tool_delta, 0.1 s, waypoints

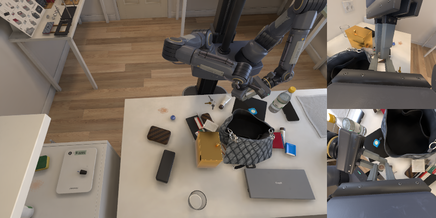R 398 754 544, 39 91 16, -57 37 -73, 21. L 406 776 549, -85 42 -33, -36 0 93, 19. Base. Camera 1746, -1 85 52, 100 1 0

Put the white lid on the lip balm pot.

R500501500499500545479 L500500500500500500481 B500500500
